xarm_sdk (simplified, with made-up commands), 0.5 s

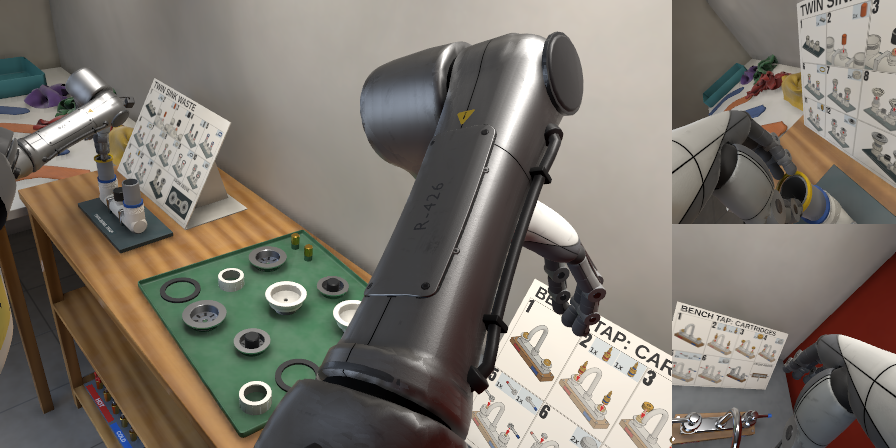R 668 -140 489, 0 0 -100, 100 0 0, 104, tips 9 -10 133, 25 112 135, 7 113 135, -11 113 131. L 67 943 170, 0 0 -100, 29 -96 0, 28, tips 14 -26 134, 26 -67 136, 7 -72 136, -11 -46 60. Base. Camera 432 -558 843, 14 85 -51, 99 -14 5
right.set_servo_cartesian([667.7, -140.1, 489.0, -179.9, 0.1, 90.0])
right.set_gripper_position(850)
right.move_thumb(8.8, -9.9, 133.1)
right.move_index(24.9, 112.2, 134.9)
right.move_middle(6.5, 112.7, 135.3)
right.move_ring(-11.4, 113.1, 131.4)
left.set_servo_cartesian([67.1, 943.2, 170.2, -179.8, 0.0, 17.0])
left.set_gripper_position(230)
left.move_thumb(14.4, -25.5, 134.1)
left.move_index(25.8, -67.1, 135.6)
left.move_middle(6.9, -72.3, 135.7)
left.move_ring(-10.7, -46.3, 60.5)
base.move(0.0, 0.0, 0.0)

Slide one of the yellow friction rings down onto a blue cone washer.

right.set_servo_cartesian([667.8, -140.1, 489.0, -179.9, 0.0, 90.0])
left.set_servo_cartesian([66.8, 943.5, 164.5, -179.8, -0.1, 17.0])
left.set_gripper_position(111)
left.move_thumb(15.4, -36.0, 131.9)
left.move_index(24.8, -62.7, 133.9)
left.move_middle(6.8, -67.5, 133.8)
left.move_ring(-10.7, -45.5, 61.0)
